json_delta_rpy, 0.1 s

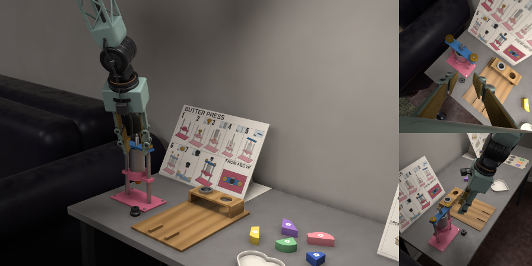R 803 17 1021, 32 18 -93, 52 -85 1, 50. Camera -228 -1145 1539, 72 62 -29, 66 -75 1

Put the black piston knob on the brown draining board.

{"arm": {"position": {"x": -1.9, "y": -0.9, "z": -3.2}, "rotation": {"roll": 0.5, "pitch": -0.7, "yaw": 0.0}}}
